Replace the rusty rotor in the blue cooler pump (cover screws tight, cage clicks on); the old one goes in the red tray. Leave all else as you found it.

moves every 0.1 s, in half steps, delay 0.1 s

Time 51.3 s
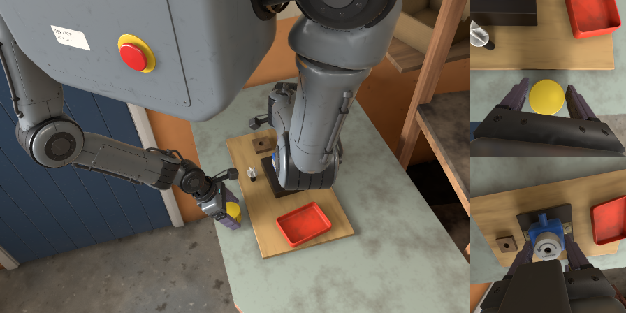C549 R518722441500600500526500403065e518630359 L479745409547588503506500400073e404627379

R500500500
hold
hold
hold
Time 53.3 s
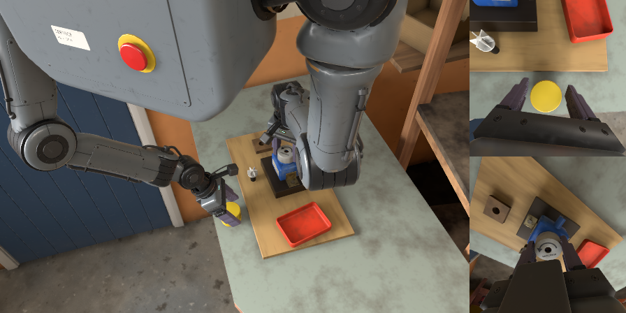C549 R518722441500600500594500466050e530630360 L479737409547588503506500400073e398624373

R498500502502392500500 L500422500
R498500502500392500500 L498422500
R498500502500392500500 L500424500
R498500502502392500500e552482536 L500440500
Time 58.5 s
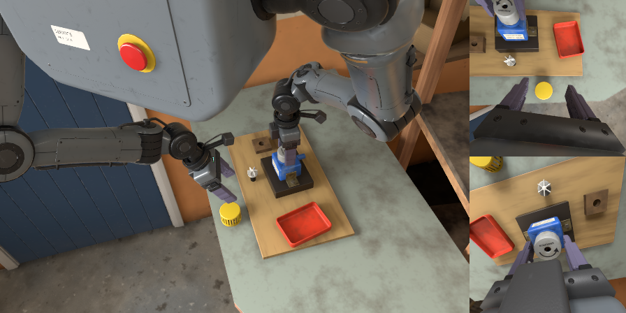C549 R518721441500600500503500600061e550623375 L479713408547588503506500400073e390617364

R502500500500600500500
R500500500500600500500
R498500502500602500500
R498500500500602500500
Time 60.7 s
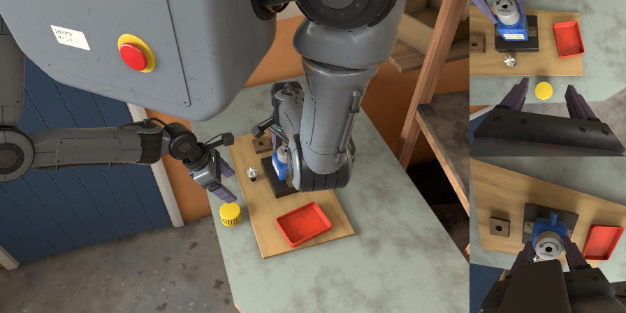C549 R518721441500600500562500422051e523631358 L479712408547588503506500400073e390617364

hold
R500500502500494500500
R500500500500472500500
R500500500500446500500
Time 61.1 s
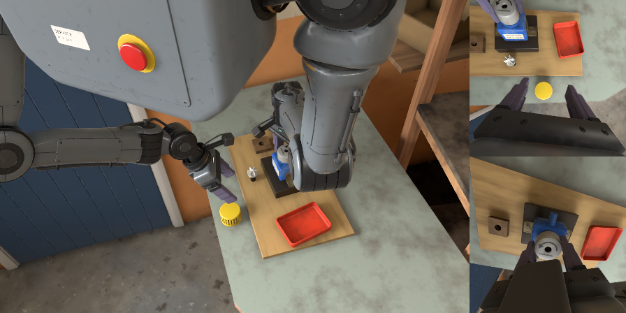C549 R518721441500600500569500427050e524631358 L479713408547588503506500400073e390617364

R500500500500420500500
R500500500500400500500
R500500500500392500500
R500500500500392500500
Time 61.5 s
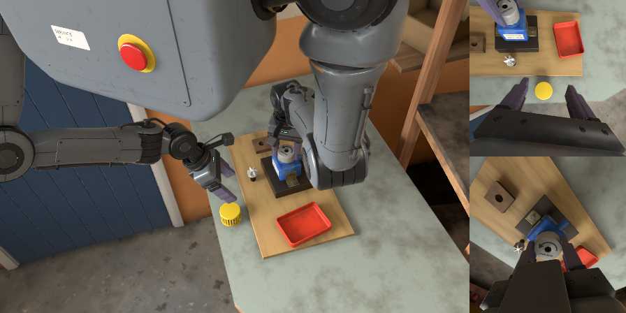C549 R518721441500600500599500489050e532630360 L479712409547588503506500400073e390617364

R500500500500392500500
R500500500500392500500
R500500500500392500500e552484538
R500500500500392500500
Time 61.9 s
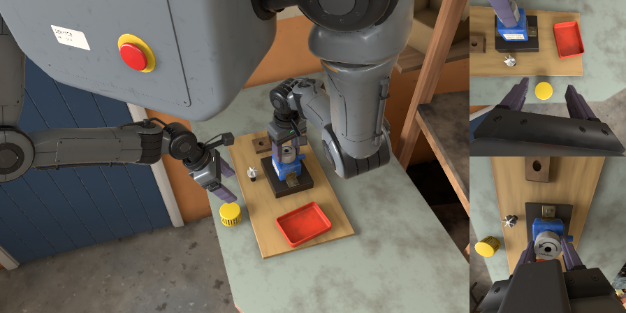C549 R518721441500600500576500566050e542628367 L479713409547588503506500400073e390617364

R500500500500392500500
R500500500500392500500
R500500500500392500500
R500500500500392498500
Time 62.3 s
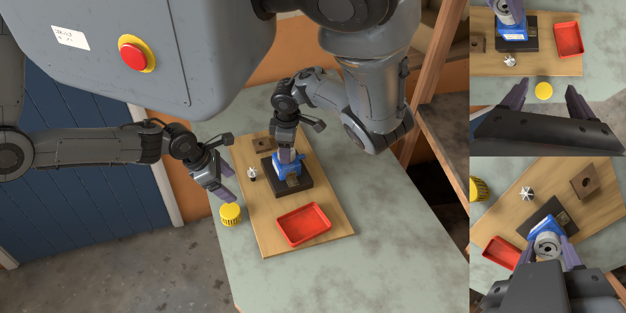C549 R518721441500600500503500600050e551623376 L479712409547588503506500400073e390617364

R500500500500392498500
R500500500500392500500
R500500500500392500500
R500500500500392498500
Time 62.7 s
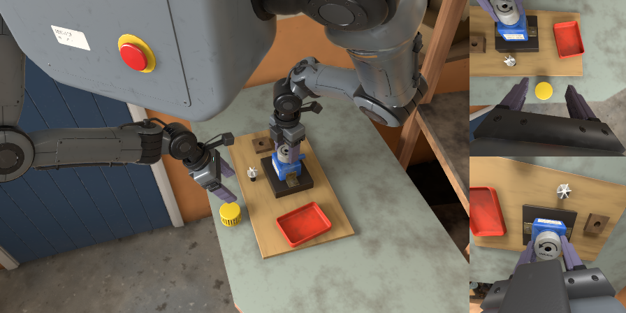C549 R518721441500600500428500570050e557616385 L479712409547588503506500400073e390617364

R500500500500392500500
R500500500500392500500
R500500500502392500500
R500500500500392500500
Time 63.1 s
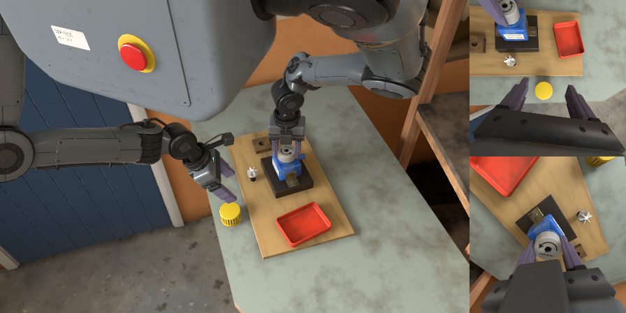C549 R518721441500600500400500495050e560610394 L479713409547588503506500400073e390617364

R500500500500392500500
R500500500500392500500
R500500500500392500500
R500500500500392500500
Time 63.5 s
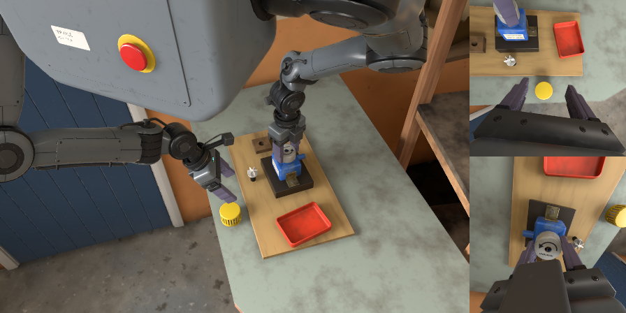C549 R518721441500600500436500423050e560603402 L479712409547588503506500400073e390617364

R500500500500392500500
R500500500500396500500
R500500500500414500500
R500500500500438500500
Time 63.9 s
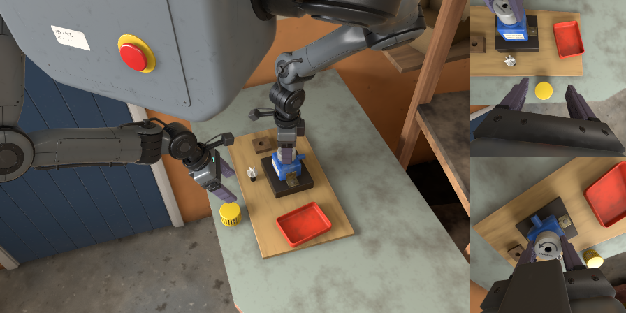C549 R518721441500600500506500400050e558596410 L479712409547588503506500400073e390617364

R500498498500468500500
R500496500500490500500
R500496500
hold
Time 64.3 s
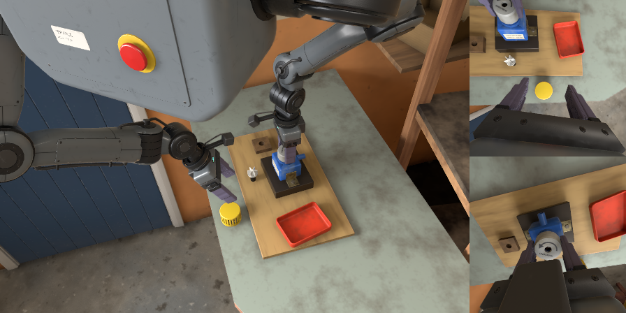C549 R518720441500600500521500402050e558595411 L479712409547588503506500400073e390617364

hold
hold
R500482500 L500500500500500500468
R504466501e525484498 L504500503
R520468512504500499500 L520500514
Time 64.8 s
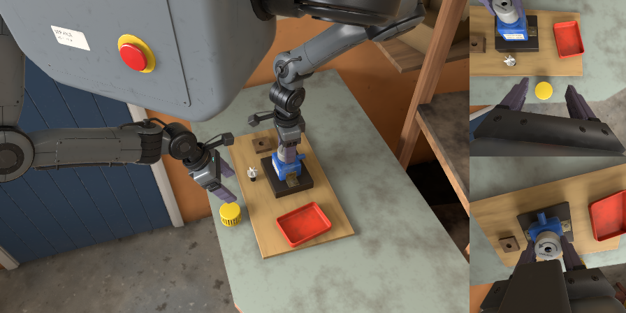C549 R518718441500600500521500402050e561593411 L479712409547588503506500400073e390617364

R537480521509500498500 L539500530500500498500e526520523
R560488536515500495500 L564500551500498498500e546532535
R580494550520500491500 L582500564500496498500e565536543
R594498552524500490500 L591500568e574534548
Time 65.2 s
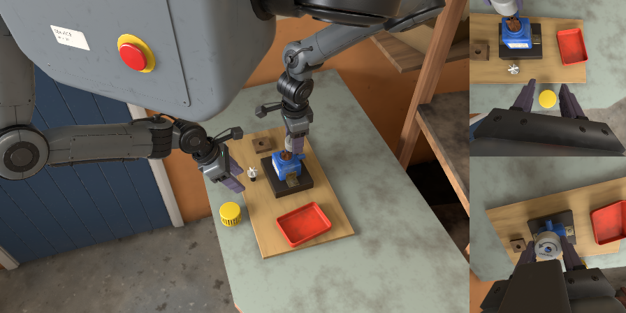C549 R528714447503600509521508402050e568589410 L490713417548588504507500400041e400623371

R599498557526500491500 L589500569500498498500e578530553
R599498557528500491500 L587500569501498496500e577524555
R597496559528500491500 L585500567501496496500e577518557
R592496554526500493500 L575502559e569512554
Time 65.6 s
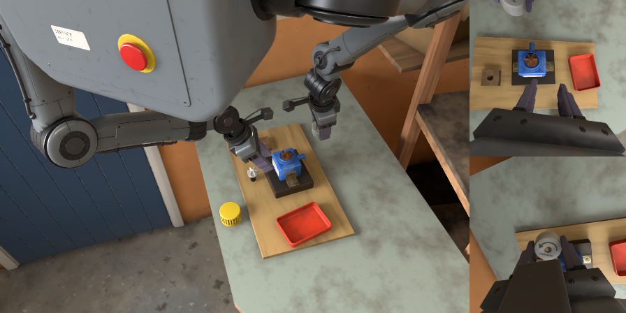C549 R549713460510595528522526406050e575586406 L509713432550587505509500400041e417629384

R583496548522500492500 L560506548e556508547
R560498536518500493500 L537522531500498500500
R536498523511500496500 L517534515
R517500507 L504530503
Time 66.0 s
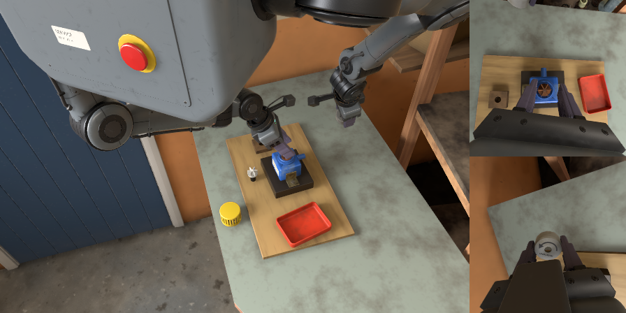C549 R565712470514590542523538411050e577586404 L520716441550586505510500401041e427630392

L500516500
R500500500 L498508500
hold
hold
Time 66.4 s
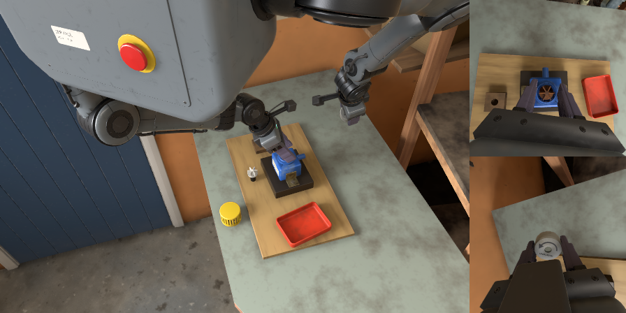C549 R566712470515589543524539411050e577586404 L520720442550586505510500401041e427630393

hold
hold
L500500500500500500484
hold
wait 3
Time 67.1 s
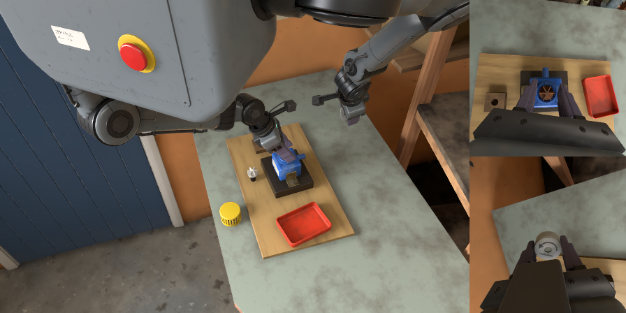C549 R566712470515589543524539411050e577586404 L521720442550586506510500401033e427630393

hold
L500494500
L500486500
L500470500
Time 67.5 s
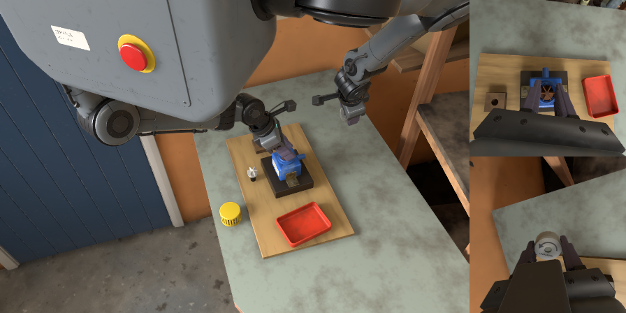C549 R566712470515589543524539411050e577586404 L521719442550586506510500401028e427630393

L500450500
L501448494500502500500e483498483
L503460486e484498487
L501482472500506500500
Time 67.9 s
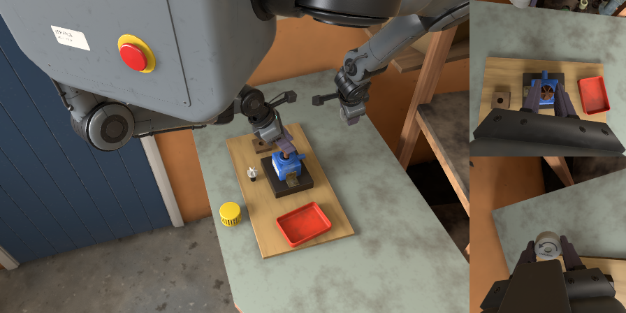C549 R566712470515589543524539411050e577586404 L521709441550586505510500400028e424629389

L502504456500512500500
L504518436500520500500
L504526415500526500500
L504530401500530500500e487500492
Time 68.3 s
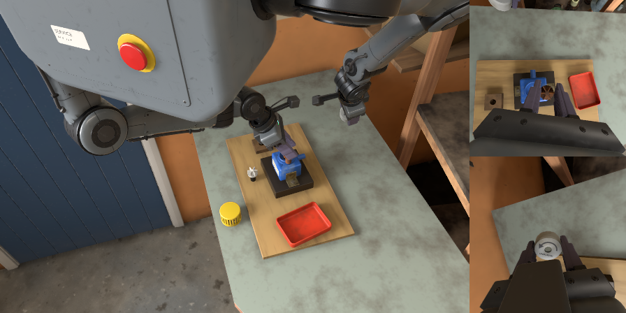C549 R566712470515589543524539411050e577586404 L522710429551586500498501400028e422629386

L505532397498530500500e491500496
L506530401498530500500
L505532405500530500500
L504544421500526500500
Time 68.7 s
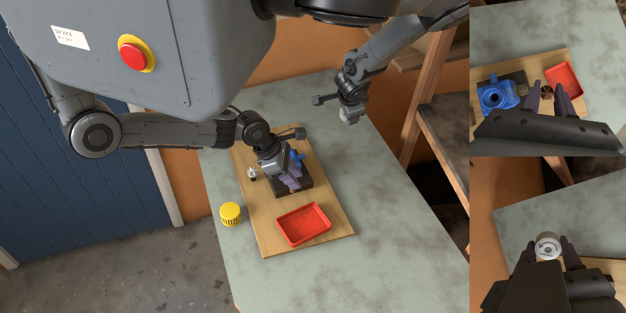C549 R566712470515589543524539411050e577586404 L523717407549586488476500403028e421629385

L502562445498518500500
R500500502502500500500 L502562470
L501550486500502500500e525502527
L501534496e517504532
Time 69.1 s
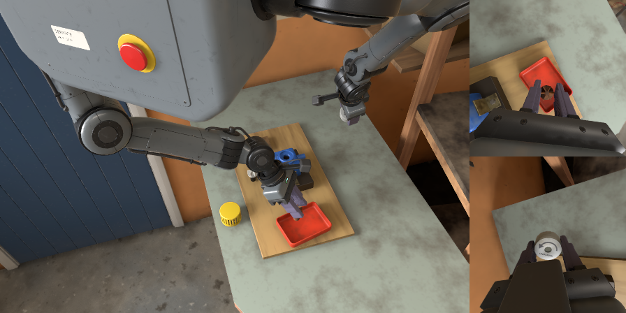C549 R566712470514589543523539411050e577587404 L524730397548586482465500406028e428629389

L500524502e511502527
L500514500e507500516
hold
hold
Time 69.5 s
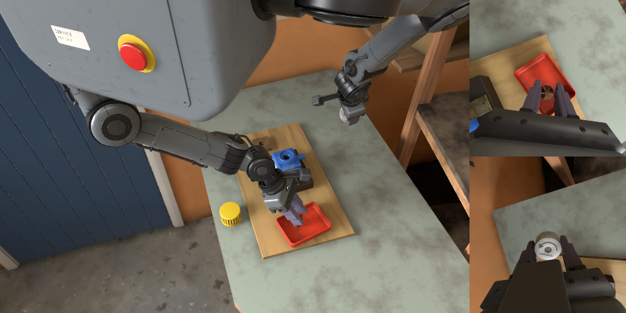C549 R566712470514589543523539411050e577587403 L524734396548586482465500406028e430629393

hold
L500500500500500500518
hold
hold
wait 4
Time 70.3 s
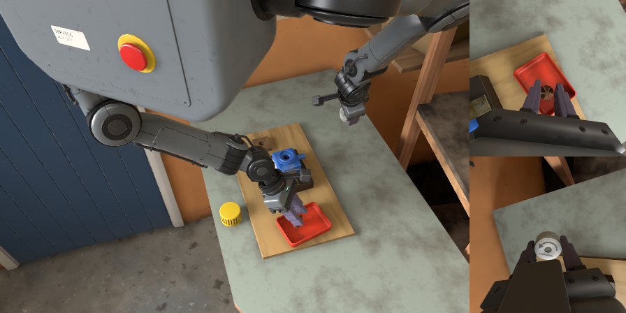C549 R566712470514589543523539411050e577587403 L524735396548586482465500406043e430629393

hold
L500488500
L500468500
L495454507
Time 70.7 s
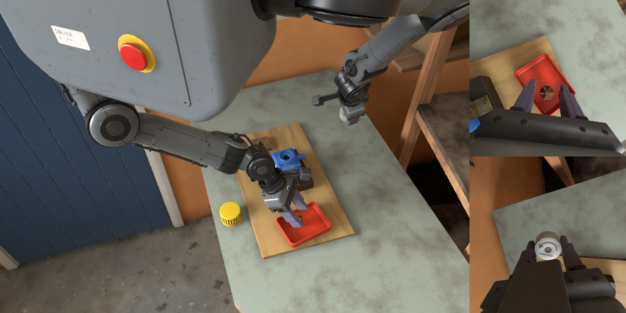C549 R566712470514589543523539411050e577587403 L524731396548586482465500406046e427629391

L486448522
L474458540500496500500
L463478554500494500500e460504505
L457494569500492500500e465504516
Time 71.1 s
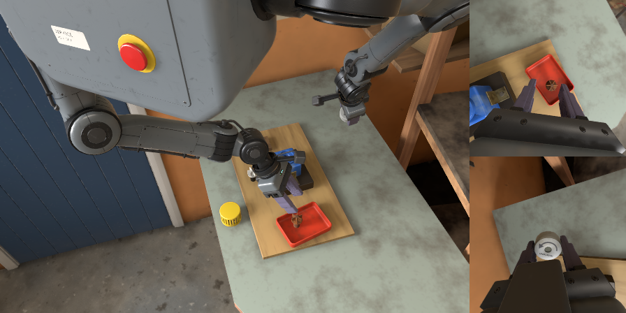C549 R566713470514589543523539411050e577587403 L518723404548586483467500405046e418630389

L448502584502490500500e468504520
L442504591500488502500e470502521
L440504593500488502500e473502524
L445504589500488500500e477502524
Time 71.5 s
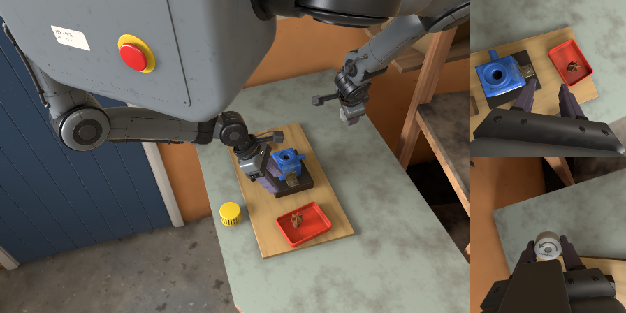C549 R566712470514589543523540411050e577587403 L506723423548587488475500403046e411631394

L448506582500488500500e484500521
L457510567500492502500e500500510
L469522547502494502500e511502508
L485526526e510502510
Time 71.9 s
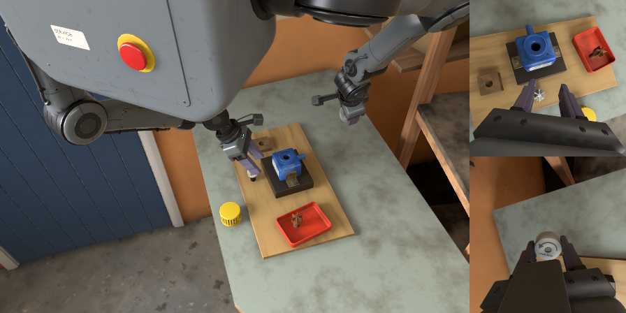C549 R566712470514589543523539411050e577587403 L496726438548587491482500402046e410631397

L494520511
L499510504500500500500
hold
hold
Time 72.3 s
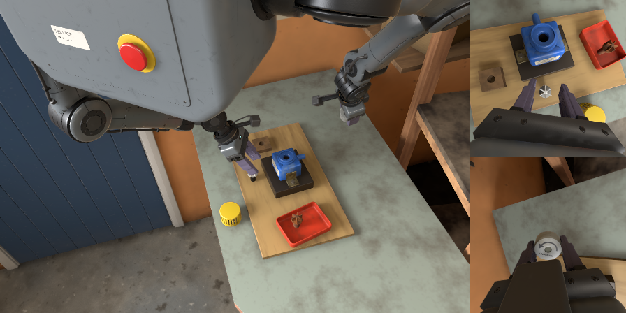C549 R566712470514589543523539411050e577587403 L496729439548587492482500402046e412631399

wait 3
L500514500
L498526500
L500528500
L500526500
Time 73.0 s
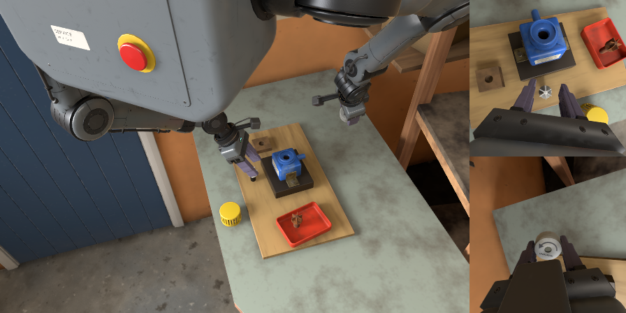C549 R566712470514589543523539411050e577587403 L495732439548587492482500402046e413631400

L500518502
L498510502
L498504500
hold
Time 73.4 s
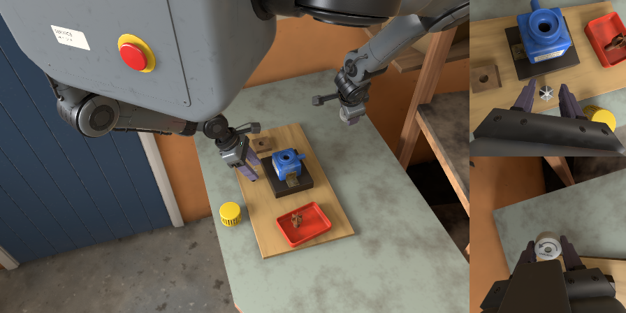C549 R566712470514589543523539411050e577587403 L495736439548587491482500402046e415631402

hold
hold
hold
L500500500500500500479
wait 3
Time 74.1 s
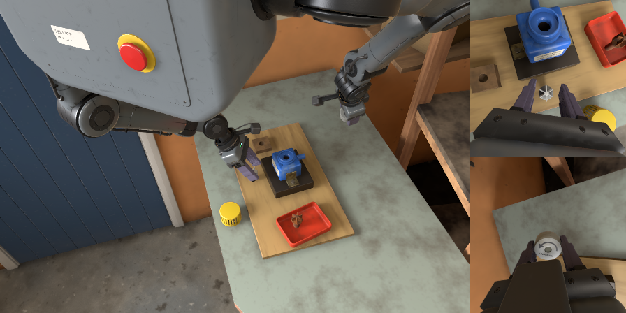C549 R566712470514589543523539411050e577587403 L495736439548587492482500402038e415631402

hold
hold
L500492500
L500480500
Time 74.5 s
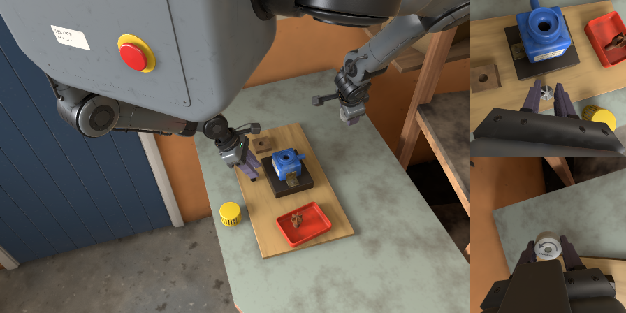C549 R566712470514589543523539411050e577587403 L496735439548587492482500402028e414631402

L502456500
L510426502500498500500
L526410501500490500500
L546410503500480500500e515494444
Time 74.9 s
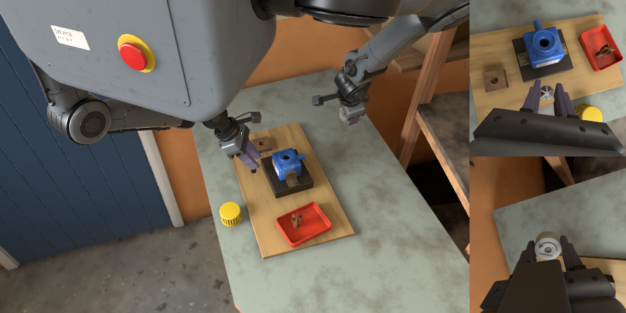C549 R566712470514589543523539411050e577587403 L498721440548587493486500401028e411630394

L566426504500476500500e535494454
L584452507500474500500e546496480
L584476507500476500500e546498503
L566494504500482500500
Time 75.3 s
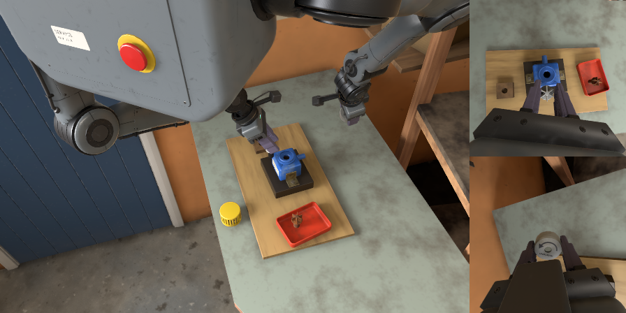C549 R566712470514589543523539411050e577587403 L514709441549587502504500400028e420630389

L542502502500488500500
L524502502
L510502502500498498500
L502502500
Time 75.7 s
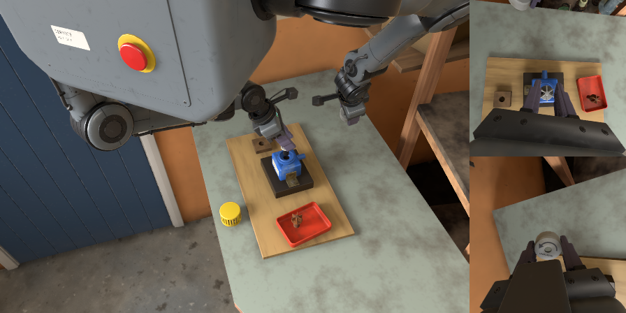C549 R566712470514589543523540411050e577587403 L521710442549587505510500400028e425629390

hold
hold
hold
hold
L500510500
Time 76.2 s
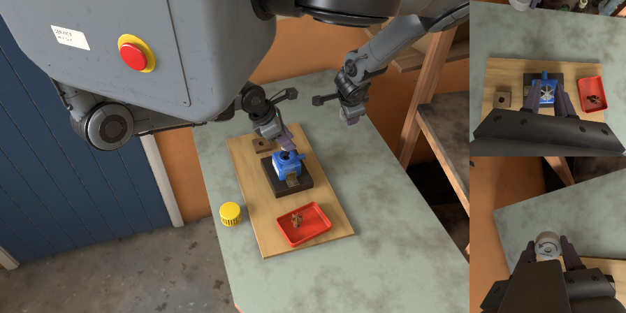C549 R566712470514589543523539411050e577587403 L521710442549587505510500400028e425629390

L500520500
L500526500
L500530500
L500528500
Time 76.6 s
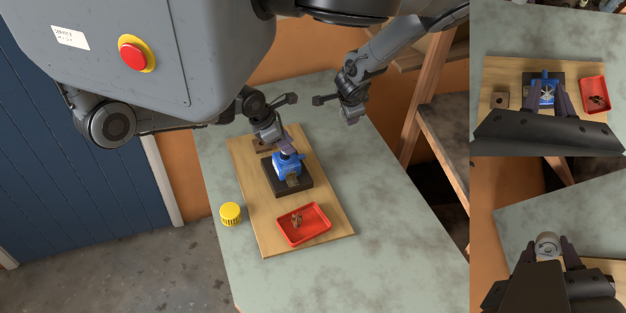C549 R566712470514589543523539411050e577587403 L521715442549587505510500400028e427629392

L500524500
L500520500
L500514500
hold
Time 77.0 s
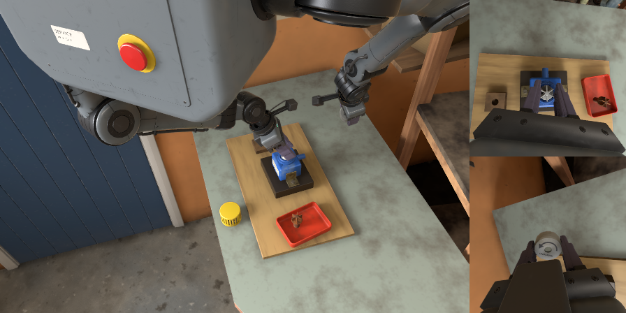C549 R566712470514589543523539411050e577587403 L521720442549587505510500400028e428629393

hold
hold
L498500500500500502540
L500500500500500500540
L500500500500500500540
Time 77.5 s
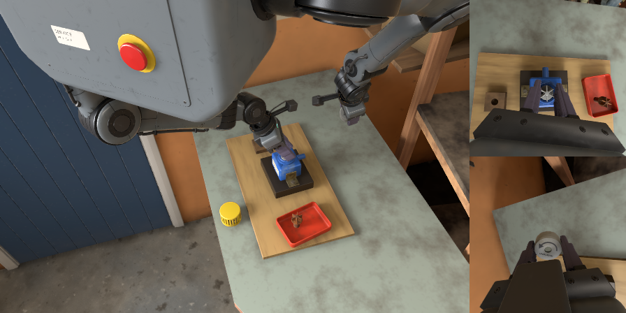C549 R566712470514589543523539411050e577587403 L521720442549587505510500401029e428629393

L500500500500500500540
L500500500500500500529
hold
hold
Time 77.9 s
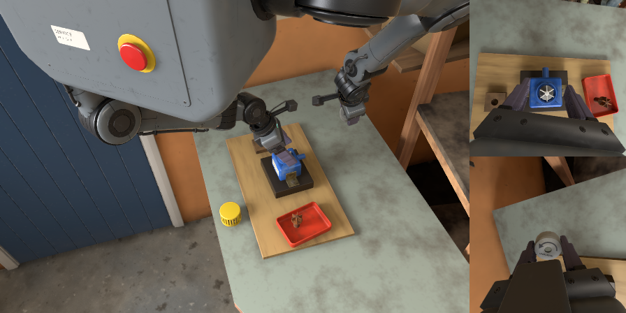C549 R566712470514589543523539411050e577587403 L521720442549587505510500401073e428629393

hold
L500490500e492502501
L500474500e487502495
R491500494498500502500 L493466495
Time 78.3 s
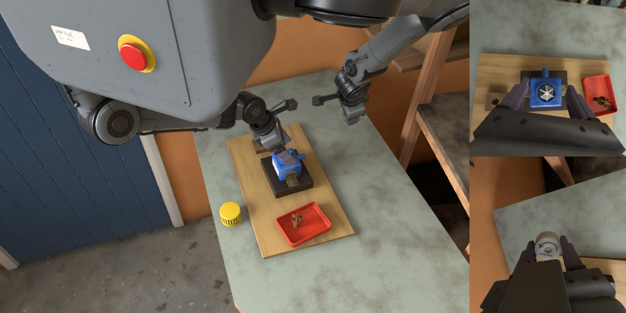C549 R566712470514589543523539411050e577587403 L520717442549587505510500401073e427630393

R475500483491500502500 L483470485
R449502470485500503500 L465484471
R423502457480500507500 L446496460
R406502446476500510500 L432504449500502502500e439492456
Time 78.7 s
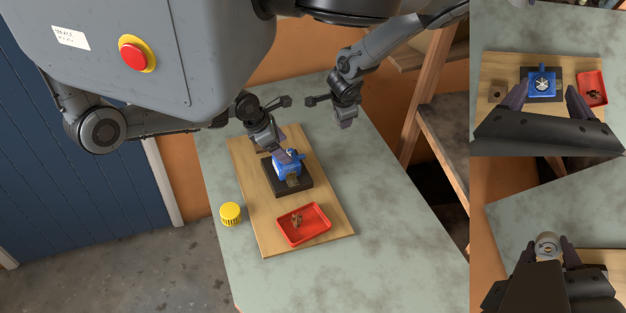C549 R556713464512593534522531408050e576586405 L513713436549587505510500400073e419629385

R403502443474500509500 L423508441500504502500e431488457
R403502443474500509500 L420510440e429482454
R403502443474500509500 L418510436500502500500e430476452
R408500446474500507500 L420512436500504500500e433474457
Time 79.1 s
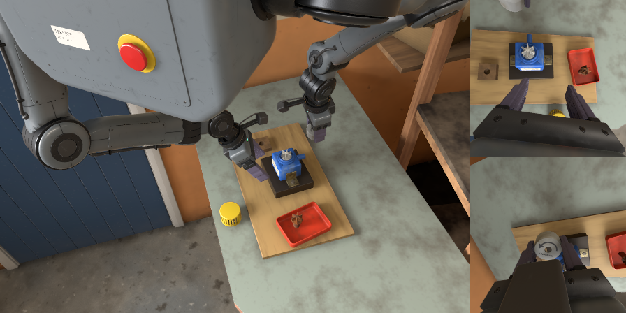C549 R535713451505599516521514403050e570588408 L496715422548588504508500400073e404625375

R413500451476500508500 L420520438500504502500e440474464
R430504461480500507500 L430538448e455480477
R453512471487500504500 L448564460e482494499
R473516483493500503500 L468572476
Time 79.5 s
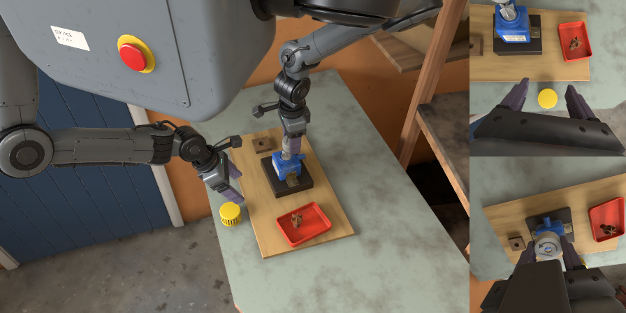C549 R519714442501600501520501402050e562591411 L481723410547588503506500400073e394621370

R489514494 L486562489
R500510500 L497542495
L500524498
L500512500
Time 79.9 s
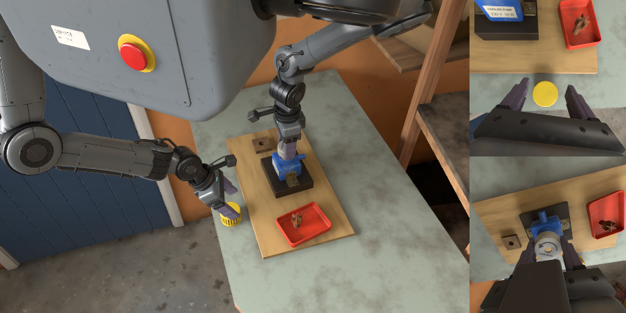C549 R518716441500600500520500402050e561593411 L479733409548588503506500400073e397623373

hold
hold
hold
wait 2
R500514500 L498512500
